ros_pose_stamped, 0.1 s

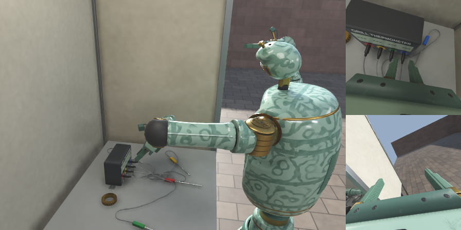R 395 -443 488, 86 51 -7, 49 -85 -16, 110. L 559 266 70, 54 29 -79, 47 -88 0, 28. Base. Camera -154 1031 735, 52 -75 -41, -81 -58 3
right_pose: {position: {x: 0.3949, y: -0.4431, z: 0.4879}, orientation: {x: -0.719, y: -0.136, z: -0.641, w: 0.233}}
right_gripper: {position: 0.1100}
left_pose: {position: {x: 0.5587, y: 0.2658, z: 0.0698}, orientation: {x: -0.917, y: -0.229, z: -0.316, w: 0.080}}
left_gripper: {position: 0.0281}
base: {forward: 0.0000, left: 0.0000, turn_left: 0.000}

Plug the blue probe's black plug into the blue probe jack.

right_pose: {position: {x: 0.3948, y: -0.4431, z: 0.4879}, orientation: {x: -0.718, y: -0.136, z: -0.641, w: 0.233}}
left_pose: {position: {x: 0.5295, y: 0.2500, z: 0.1053}, orientation: {x: -0.917, y: -0.229, z: -0.316, w: 0.080}}
left_gripper: {position: 0.0381}
base: {forward: 0.0001, left: 0.0000, turn_left: 0.000}
